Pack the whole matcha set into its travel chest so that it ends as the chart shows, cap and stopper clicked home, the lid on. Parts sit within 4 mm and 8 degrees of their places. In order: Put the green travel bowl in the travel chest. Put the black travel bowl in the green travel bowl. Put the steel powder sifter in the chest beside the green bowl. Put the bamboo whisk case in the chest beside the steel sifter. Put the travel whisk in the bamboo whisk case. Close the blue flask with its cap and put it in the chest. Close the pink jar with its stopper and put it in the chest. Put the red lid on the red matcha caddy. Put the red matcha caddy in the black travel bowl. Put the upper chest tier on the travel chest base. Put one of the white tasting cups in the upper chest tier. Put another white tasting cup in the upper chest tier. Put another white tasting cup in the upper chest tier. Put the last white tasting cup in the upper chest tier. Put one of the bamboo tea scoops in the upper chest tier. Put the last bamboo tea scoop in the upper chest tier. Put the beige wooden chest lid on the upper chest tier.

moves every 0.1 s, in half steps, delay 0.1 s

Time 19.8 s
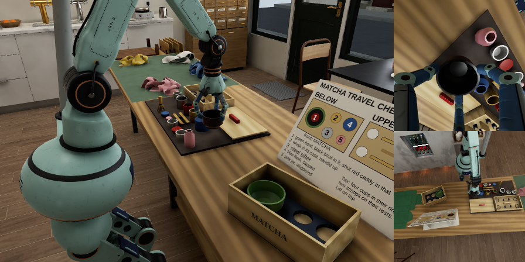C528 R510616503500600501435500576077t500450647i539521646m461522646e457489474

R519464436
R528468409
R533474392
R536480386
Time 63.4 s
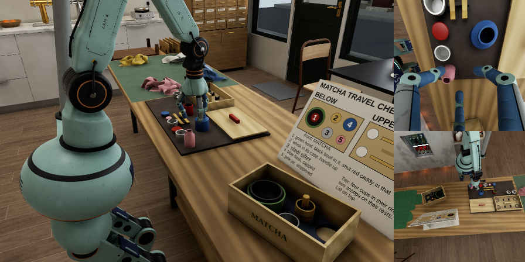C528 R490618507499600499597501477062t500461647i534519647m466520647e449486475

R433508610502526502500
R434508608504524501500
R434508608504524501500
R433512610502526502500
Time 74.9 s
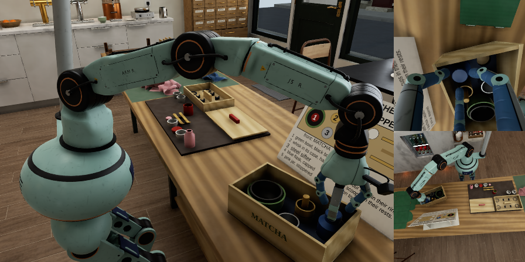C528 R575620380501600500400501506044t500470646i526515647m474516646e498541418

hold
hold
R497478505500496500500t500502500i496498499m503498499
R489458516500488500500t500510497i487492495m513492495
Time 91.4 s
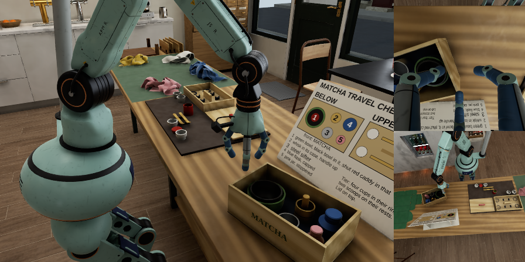C528 R525614428501600500512500599063t500460647i534520646m466520646e464491450

R439506609
R438506607
R437506609
R439506609502502502500
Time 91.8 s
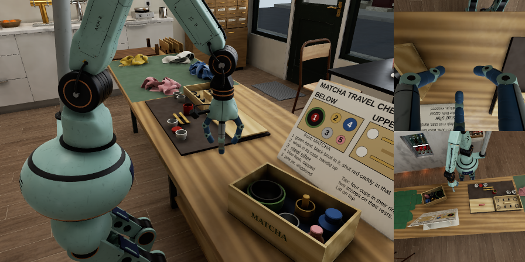C528 R511616452501600500512500599063t500460647i534520646m466520646e454486459

R441508609
R439508609
R439506609
R441506609
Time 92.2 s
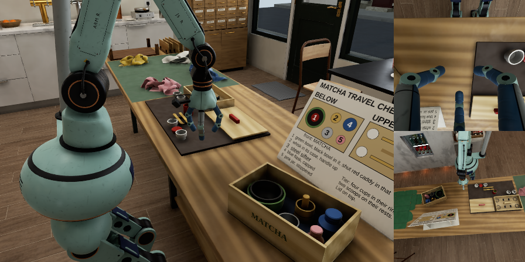C528 R497617476500600500513500599063t500460647i534520646m466520646e447484465

R439508611
R441510611
R441512611502502500500
R443518608
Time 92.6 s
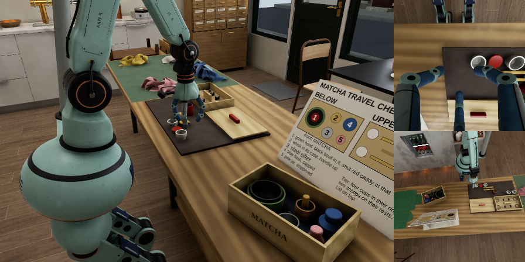C528 R483619499501600500513500599063t500460647i534520646m466520646e445484471

R450536593502500502500
R462550570
R479554540
R495546515
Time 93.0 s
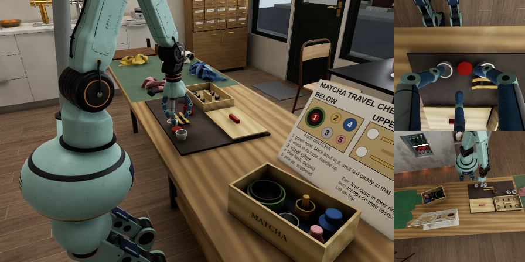C528 R473627517501600499514500599063t500460647i534520646m466520646e450489483

R501528504
hold
hold
hold
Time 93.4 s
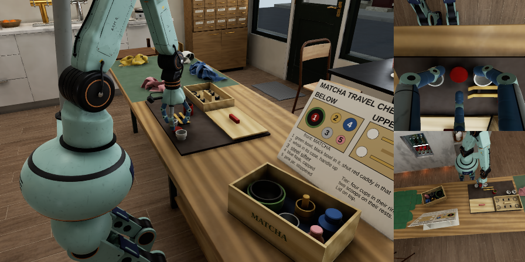C528 R473632518500600500514500599063t500460647i534520646m466520646e452491486

R502518500
R502534500
R504534501
R507526503
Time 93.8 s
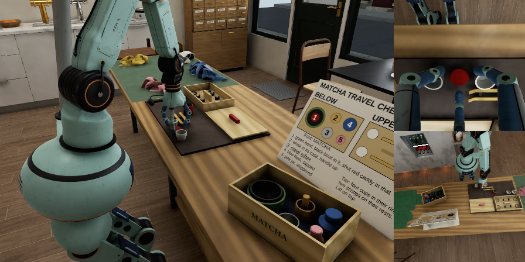C528 R473638518500600500514500599063t500460647i534520646m466520646e456494490

R504514501
hold
hold
Rt500506500i495497500m505497500
Rt500512500i490494500m510494500
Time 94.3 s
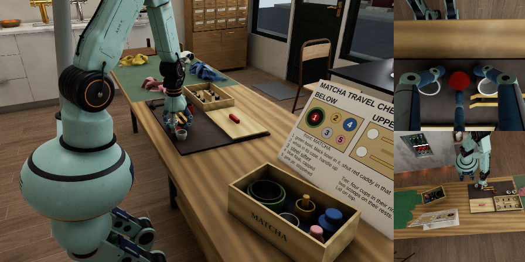C528 R474640518500600500514500599063t500460647i534520646m466520646e457496491

Rt500512500m510494500
Rt500503499i497498499m503498499
Rt500510496i487493495m513493495
Rt500518492i477487489m523487489
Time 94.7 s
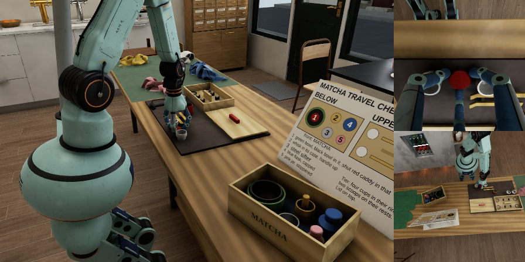C528 R474640518500600500514500599043t500471646i526515646m474515646e457496491

Rt500523490i472484485m528484485
hold
hold
R500478500
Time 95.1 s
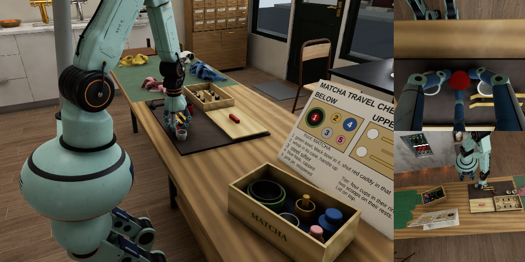C528 R474640518500600500514500599037t500474645i523513645m477513645e457496491

R500452502t500521491i474486486m526485486
R505432513
R510426535
R519444570
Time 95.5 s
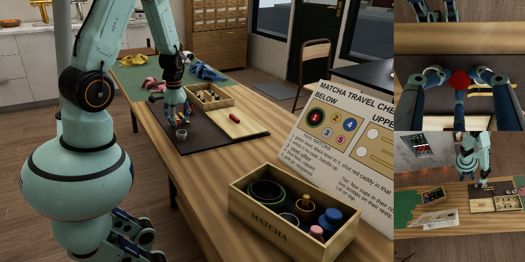C528 R474628520500600501514499599037t500474645i523513645m477513645e449489483

R527466603t500519492i475486487m525486487
R530482619
R530492619
R529502611
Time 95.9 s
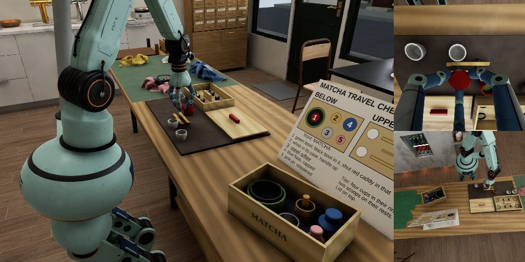C528 R480621543500600500514500599037t500474645i523513645m477513645e452495494

R526512595
R518524566i476487488m524487488
R508530535
R502520512
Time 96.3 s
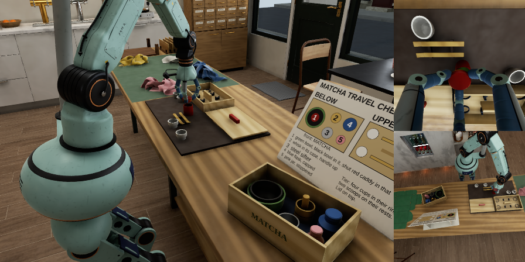C528 R484625561500600500514500599037t500474645i523513645m477514645e455503504

R500508502t500518492
Rt500517493
hold
Ri477487489
